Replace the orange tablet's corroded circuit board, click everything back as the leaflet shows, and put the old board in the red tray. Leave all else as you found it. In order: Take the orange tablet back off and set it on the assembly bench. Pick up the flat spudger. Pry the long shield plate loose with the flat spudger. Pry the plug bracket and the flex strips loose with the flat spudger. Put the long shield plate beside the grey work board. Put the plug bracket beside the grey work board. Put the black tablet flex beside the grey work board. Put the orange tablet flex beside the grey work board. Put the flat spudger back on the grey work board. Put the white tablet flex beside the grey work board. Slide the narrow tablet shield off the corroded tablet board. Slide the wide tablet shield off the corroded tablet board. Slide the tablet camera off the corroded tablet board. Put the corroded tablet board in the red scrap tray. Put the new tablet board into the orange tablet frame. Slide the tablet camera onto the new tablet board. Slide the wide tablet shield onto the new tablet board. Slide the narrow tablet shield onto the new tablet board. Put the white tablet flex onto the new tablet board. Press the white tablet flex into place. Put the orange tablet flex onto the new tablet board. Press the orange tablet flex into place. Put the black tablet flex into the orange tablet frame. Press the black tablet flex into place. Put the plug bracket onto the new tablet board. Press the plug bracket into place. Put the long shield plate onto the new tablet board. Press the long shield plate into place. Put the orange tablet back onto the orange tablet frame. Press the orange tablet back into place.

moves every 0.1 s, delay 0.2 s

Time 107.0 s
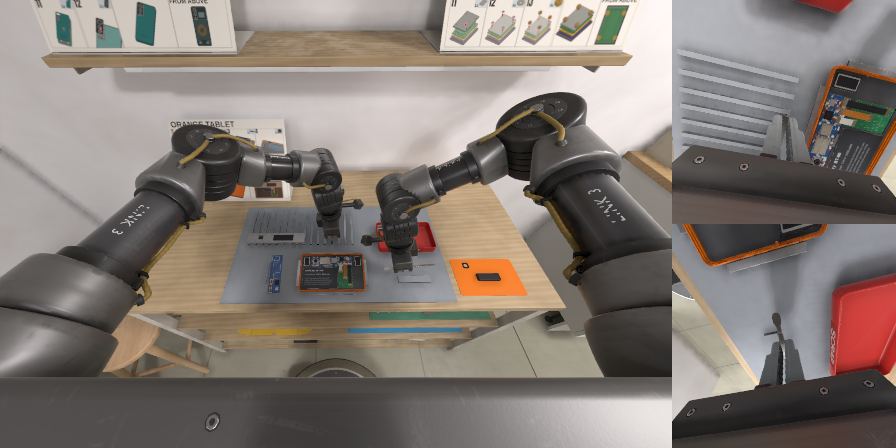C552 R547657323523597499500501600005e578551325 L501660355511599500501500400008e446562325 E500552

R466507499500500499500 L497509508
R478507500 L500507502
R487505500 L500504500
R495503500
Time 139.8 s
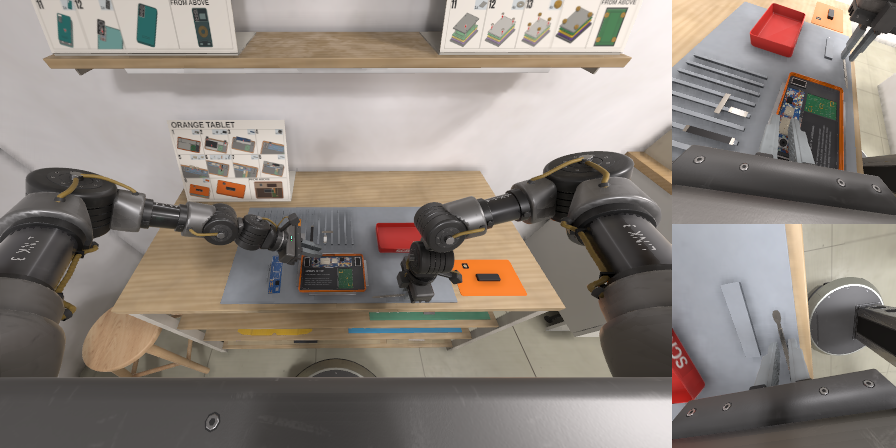C552 R553664306500600500507500400013e607567316 L490655336577563509511501401014e389572312 E500552

R499482503500495500500
R498479508500488500500
R496482514500475500500
R494488520500463500500e494485503
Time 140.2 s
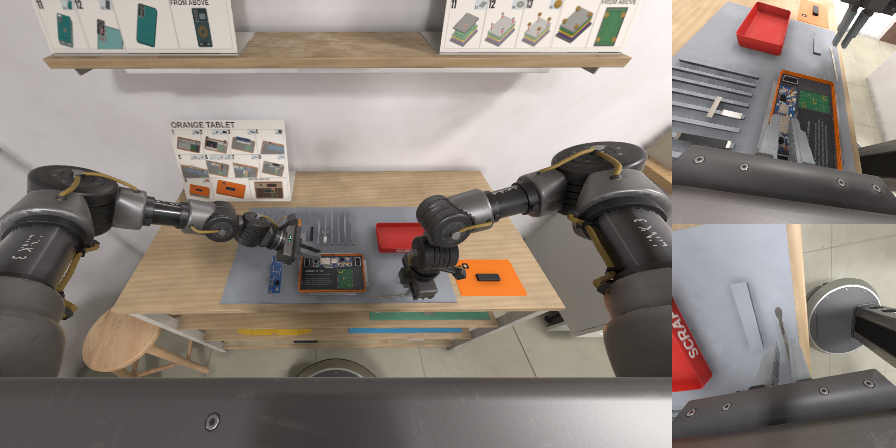C552 R553658307500600501509501400019e607563316 L489655335579562501501500400014e390572312 E500552

R492493526500454500500e492488504
R491496528499450500500e490488505
R491497529499448500500
R491496529500449500500
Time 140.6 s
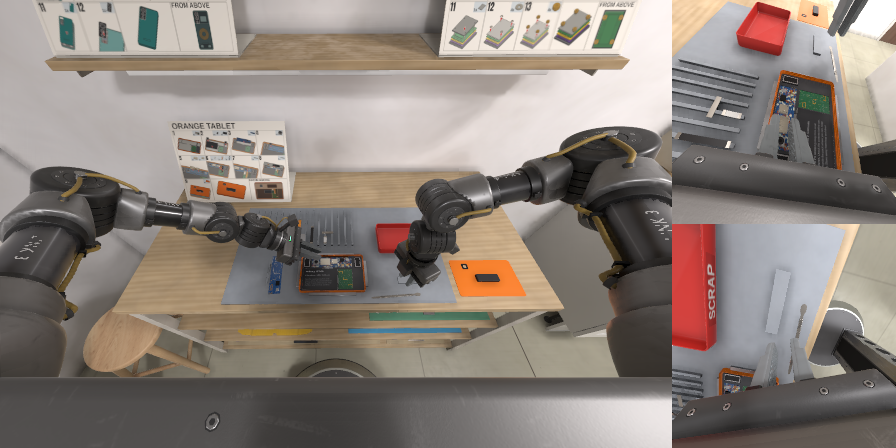C552 R552654313500600501544501410019e606558317 L489656335579562501501500400014e390572312 E500552

R492497527501451500500
R493497524500457500500
R495498518500467500500
R496499511500479500500
